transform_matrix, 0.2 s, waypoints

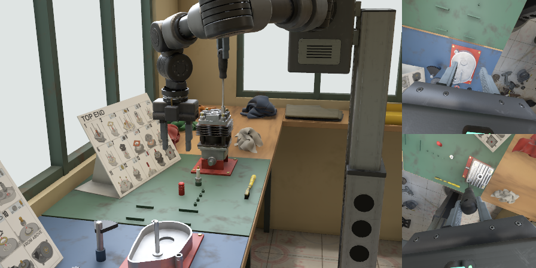R 377 -44 1241, -2 -1 -100, 62 -79 -1, 32. L 387 454 1062, 0 -1 -100, -100 -4 0, 52. Base. Camera 6 1567 1435, 26 -92 -28, -96 -27 -1
right matrix: 0.787 0.617 -0.022 0.377 0.617 -0.787 -0.007 -0.044 -0.021 -0.008 -1.000 1.241; gripper: 0.032
left matrix: 0.044 -0.999 0.002 0.387 -0.999 -0.044 -0.005 0.454 0.005 -0.002 -1.000 1.062; gripper: 0.052
base: 0.000 0.000 0.000

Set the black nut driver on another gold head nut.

right matrix: 0.767 0.641 -0.012 0.382 0.641 -0.767 -0.009 -0.048 -0.015 -0.001 -1.000 1.250; gripper: 0.000
left matrix: 0.044 -0.999 0.003 0.387 -0.999 -0.044 -0.005 0.454 0.005 -0.002 -1.000 1.062
